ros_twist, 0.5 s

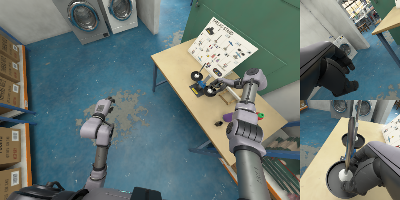R 633 -369 112, -28 37 -89, 87 49 -7, 15, tips 15 26 125, 22 67 127, 5 44 74, -11 40 66, -27 37 59. L 410 291 120, 43 6 -90, -90 -4 -43, 25, tips 15 -27 124, 22 -67 125, 5 -67 125, -11 -40 66, -27 -38 59. Base. Head 9 67. Camera 218 9 739, 39 6 -92, 16 -99 0

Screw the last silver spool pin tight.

right_twist: {linear: {x: -0.001, y: 0.000, z: -0.001}, angular: {x: 0.00, y: 0.00, z: -0.01}}
right_gripper: {position: 0.000}
right_thumb: {thumb_x: 0.009, thumb_y: 0.074, thumb_z: -0.038}
right_index: {index_x: -0.006, index_y: -0.073, index_z: -0.044}
right_middle: {middle_x: 0.000, middle_y: 0.000, middle_z: -0.009}
right_ring: {ring_x: 0.000, ring_y: 0.000, ring_z: -0.009}
right_little: {little_x: 0.001, little_y: 0.000, little_z: -0.007}
left_twist: {linear: {x: 0.000, y: 0.000, z: 0.000}, angular: {x: 0.00, y: 0.00, z: 0.00}}
left_gripper: {position: 0.024}
left_thumb: {thumb_x: 0.000, thumb_y: 0.000, thumb_z: 0.000}
left_index: {index_x: 0.000, index_y: 0.000, index_z: 0.000}
left_middle: {middle_x: 0.000, middle_y: 0.000, middle_z: 0.000}
left_ring: {ring_x: 0.000, ring_y: 0.000, ring_z: 0.000}
left_little: {little_x: 0.000, little_y: 0.000, little_z: 0.000}
cmd_vel: {linear: {x: 0.000, y: 0.000}, angular: {z: 0.000}}
head: {pan: 0.00, tilt: 0.00}
